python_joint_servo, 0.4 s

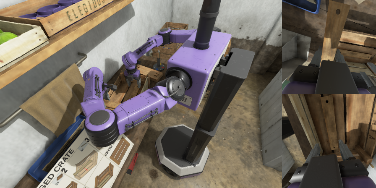R joints 81 3 91 89 -63 -110 14, 406 102 961, 0 0 -100, 95 31 0, 64. L joints 135 76 40 118 -55 -96 85, 431 345 1004, 0 0 -100, 31 -95 0, 43. Torso joints 801. Base. Camera -93 597 1628, 45 -50 -74, -80 -59 -10
right.servo_j([1.417, 0.047, 1.586, 1.561, -1.100, -1.920, 0.251])
right.gripper.move(0.064)
left.servo_j([2.358, 1.324, 0.706, 2.067, -0.952, -1.684, 1.478])
left.gripper.move(0.043)
torso.move(0.801)
base.move(0.000, 0.000, 0.000)

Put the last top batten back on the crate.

right.servo_j([1.378, 0.045, 1.591, 1.494, -1.148, -1.906, 0.185])
left.servo_j([2.357, 1.322, 0.707, 2.065, -0.951, -1.683, 1.478])
left.gripper.move(0.033)
